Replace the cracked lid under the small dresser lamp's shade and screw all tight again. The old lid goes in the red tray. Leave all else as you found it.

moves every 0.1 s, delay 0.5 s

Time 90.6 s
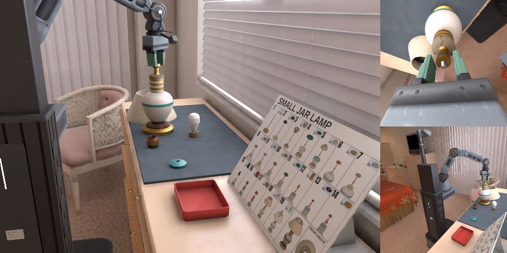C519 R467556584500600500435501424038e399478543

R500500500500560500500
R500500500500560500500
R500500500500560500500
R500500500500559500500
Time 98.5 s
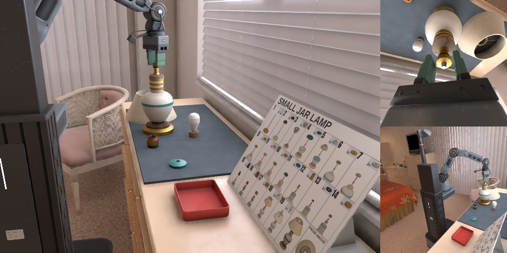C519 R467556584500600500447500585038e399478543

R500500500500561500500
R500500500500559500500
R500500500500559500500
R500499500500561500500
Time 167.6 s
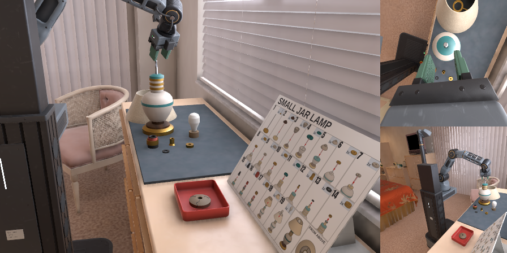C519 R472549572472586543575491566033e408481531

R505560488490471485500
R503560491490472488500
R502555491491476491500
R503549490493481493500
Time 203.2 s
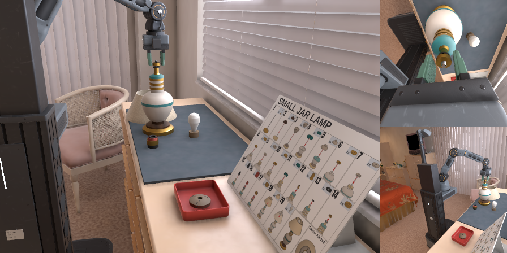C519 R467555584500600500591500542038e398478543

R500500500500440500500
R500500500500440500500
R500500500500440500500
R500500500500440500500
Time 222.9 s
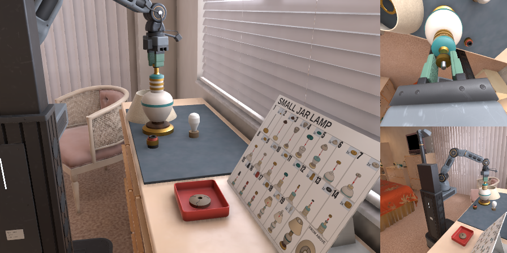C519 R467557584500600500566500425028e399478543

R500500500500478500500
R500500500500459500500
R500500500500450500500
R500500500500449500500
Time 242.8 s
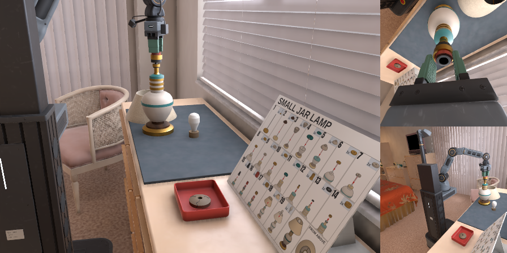C519 R467543584500600500501500600036e396476541

R500500500500441500500
R500500500500440500500
R500500500500440500500
R500500500500440500500
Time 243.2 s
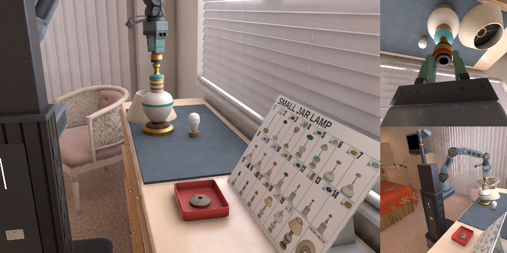C519 R467543584500600500423500563036e396476541

R500499500500440500500
R500499500500440499500
R500500500500440499500
R499500500500440500500
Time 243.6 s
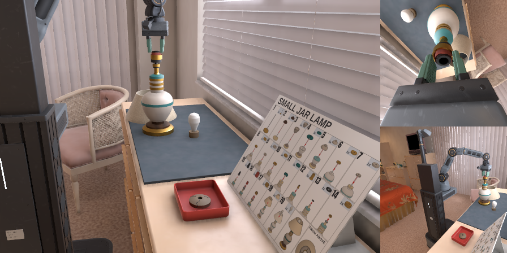C519 R467543584500600500402500480036e396476541

R499500500500440500500
R500500500500445500483
R500500500500465500500
R500500500500488500500
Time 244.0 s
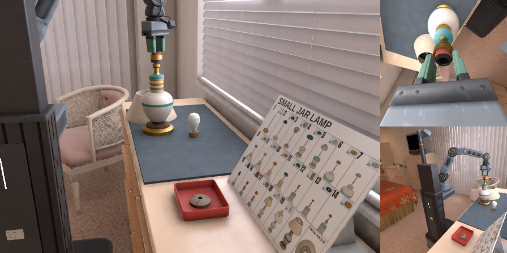C519 R467543584500600500455500411036e396476541

hold
hold
hold
R500500500500504500500
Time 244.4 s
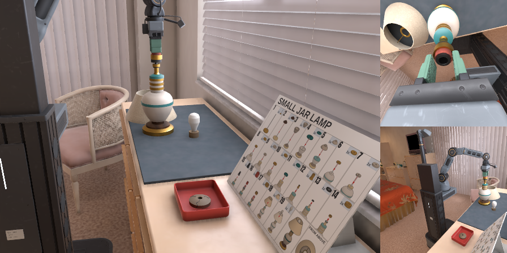C519 R467543584500600500527500404036e396476541

R500500500500525500500
R500500500500548500500
R500500500500558500500
R500500500500560500500
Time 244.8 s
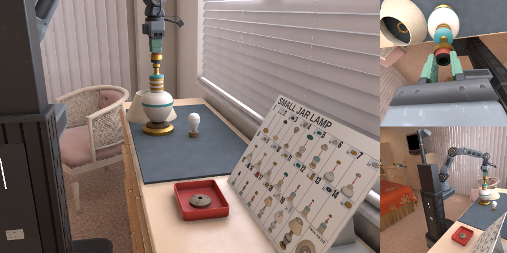C519 R467543584500600500529500404027e396476541

R500500500500560500500
R500500500500559500500
R500500500500560500500
R500500499500561500500
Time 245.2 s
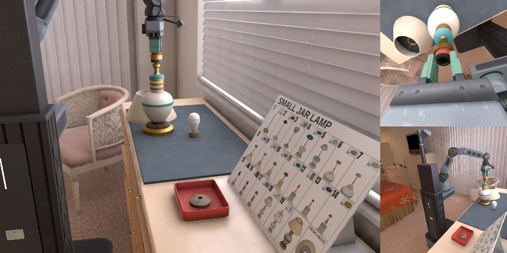C519 R467543584500600500471500404027e396476541

R500500499500560500500
R500500499500559500500
R500500499500560500500
R500500499500560500500
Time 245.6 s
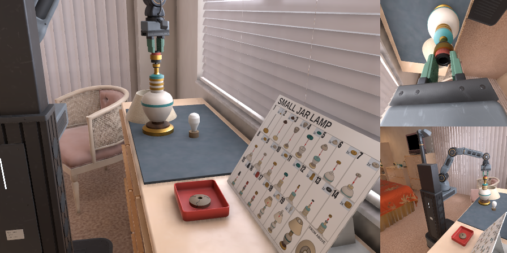C519 R467543584500600500412500453027e396476541

R500500500500560500500
R500500500500560500500
R500500500500560500500
R500500500500560500500
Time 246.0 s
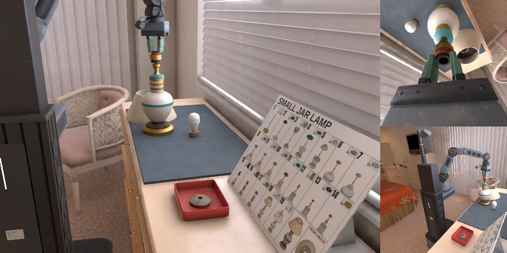C519 R467543584500600500413500550027e396476541

R500500500500560500500
R499500500500560500500
R499500500500561500500
R500500500500560500500
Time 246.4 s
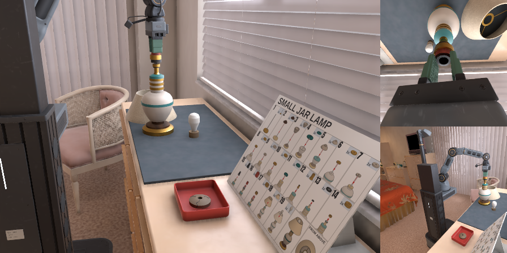C519 R467543584500600500485500599027e396476541

R500500500500560500500
R500500500500560500500
R500500500500560500500
R500500500500560500500
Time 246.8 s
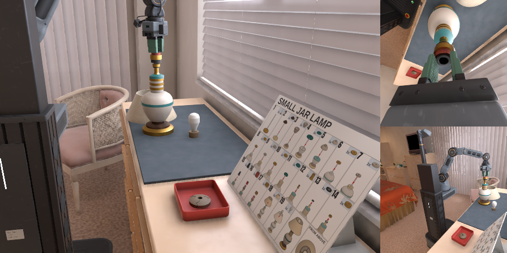C519 R467543584500600500568500573027e396476541

R500500500500560500500
R500500500500556500500
R500500500500536500500
hold
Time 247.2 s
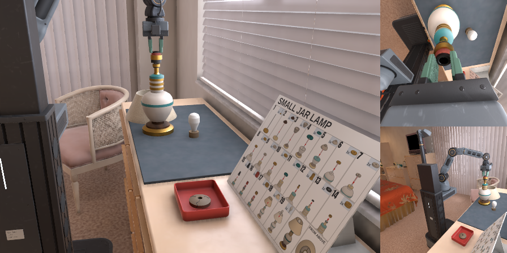C519 R467543584500600500600500492027e396476541

R500500500500502500500
hold
hold
R500500500500500500510
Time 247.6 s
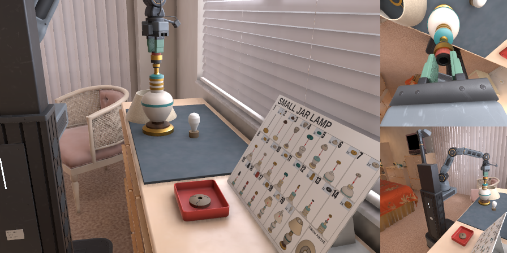C519 R467543584500600500568500427027e396476541

R500500500500500500509
hold
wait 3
R500500500500496500500
R500500500500475500500
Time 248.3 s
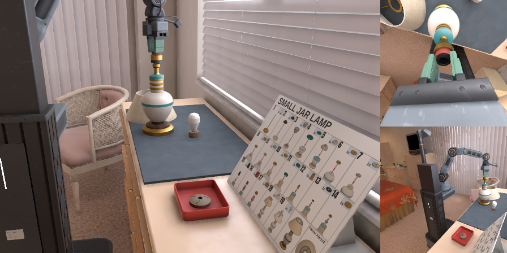C519 R467543584500600500566500425030e396476541

R500500500500453500500
R500500500500442500500
R500500500500440500500
R500500500500439500500
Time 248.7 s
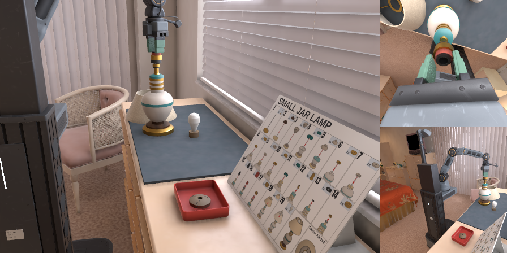C519 R467543584500600500567500426037e396476541

R500500500500439500500
R500499500500440500500
R500499500500440501500
R500500500500439501500
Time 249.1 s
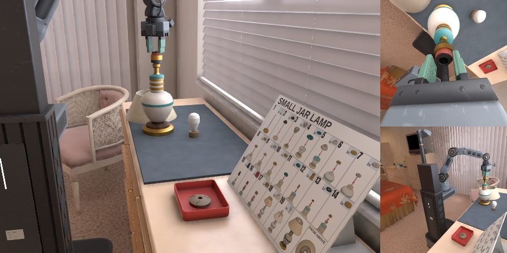C519 R467543584500600500599500485036e396476541

R500501500500440500500
R500500500500441500500
R500499500500441500500
R500500500500440500500
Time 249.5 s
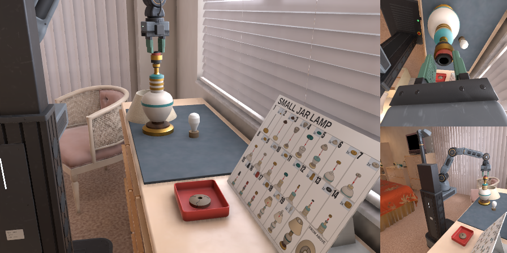C519 R467543584500600500573500568036e396476541

R500500500500439500500
R500500500500440500500
R500500500500440500500
R500500500500441500500
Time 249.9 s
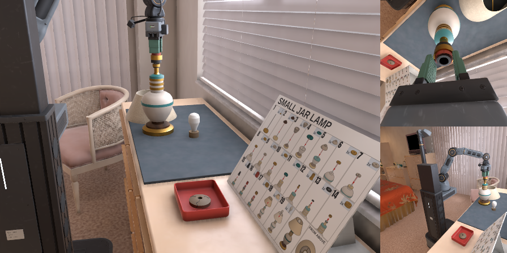C519 R467543584500600500492500600036e396476541

R500500500500440500500
R500500500500439500500
R500500500500440500500
R499500500500441500500
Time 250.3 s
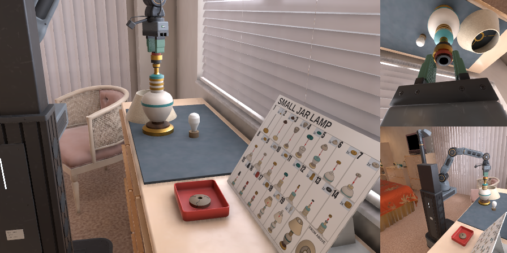C519 R467543584500600500423500564036e396476541

R499500500500440500500
R500500500500440500500
R500500500500440500500
R500500500500441500500
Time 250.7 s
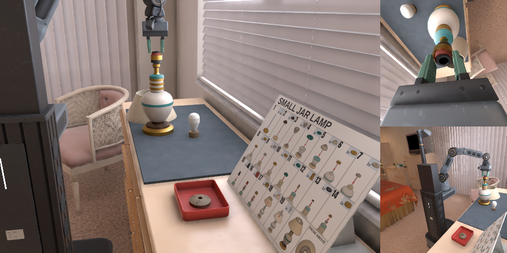C519 R467543584500600500405500469036e396476541

R500500500500445500483
R500500500500464500500
hold
hold
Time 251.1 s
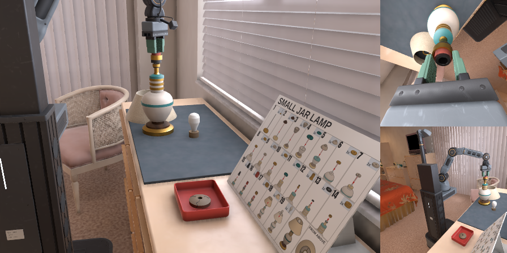C519 R467543584500600500455500411036e396476541

hold
hold
R500499500500504500500
R500500500500525500500
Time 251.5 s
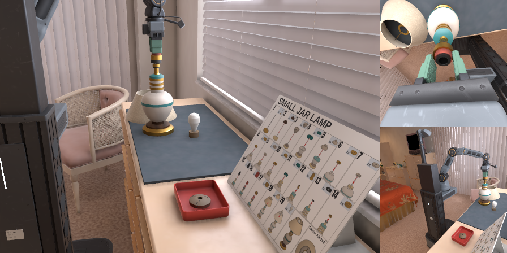C519 R467543584500600500529500404030e396476541

R500500500500547500500
R500500500500558500500
R500500500500560500500
R500500500500561500500
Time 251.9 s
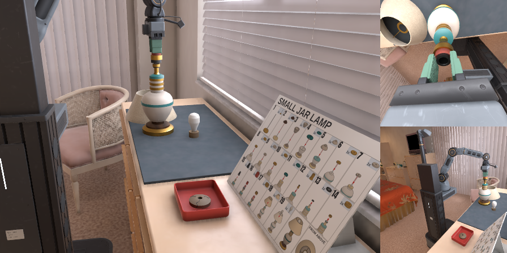C519 R467543584500600500528500404027e396476541

R500500500500561500500
R500500500500560500500
R500500499500560500500
R500500499500560500500
